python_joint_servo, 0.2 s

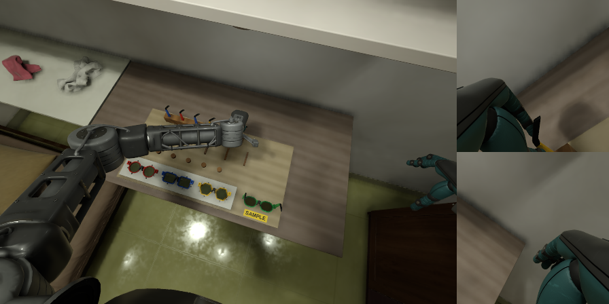R joints 72 98 -77 128 -113 54 -142, 449 -409 341, 0 0 -100, 100 0 0, 96, tips 15 -12 123, 21 106 124, 4 106 125, -13 107 122. L joints 55 29 -85 89 16 -65 77, 592 82 116, 10 4 -99, -99 -2 -10, 9, tips 15 -30 125, 15 -64 126, 7 -43 74, -10 -41 66. Torso joints 463. Base. Head 17 69. Camera 213 17 821, 35 11 -93, 30 -96 0
right.servo_j([1.265, 1.713, -1.347, 2.234, -1.969, 0.941, -2.474])
right.gripper.move(0.096)
right.move_thumb(0.015, -0.012, 0.123)
right.move_index(0.021, 0.106, 0.124)
right.move_middle(0.004, 0.106, 0.125)
right.move_ring(-0.013, 0.107, 0.122)
left.servo_j([0.961, 0.499, -1.480, 1.558, 0.280, -1.143, 1.350])
left.gripper.move(0.009)
left.move_thumb(0.015, -0.030, 0.125)
left.move_index(0.015, -0.064, 0.126)
left.move_middle(0.007, -0.043, 0.074)
left.move_ring(-0.010, -0.041, 0.066)
torso.move(0.463)
base.move(0.000, 0.000, 0.000)
head.move(0.301, 1.201)

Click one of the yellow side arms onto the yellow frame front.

left.servo_j([0.961, 0.498, -1.480, 1.559, 0.281, -1.144, 1.350])
left.gripper.move(0.003)
left.move_thumb(0.015, -0.035, 0.125)
left.move_index(0.016, -0.058, 0.126)
left.move_middle(0.006, -0.043, 0.073)
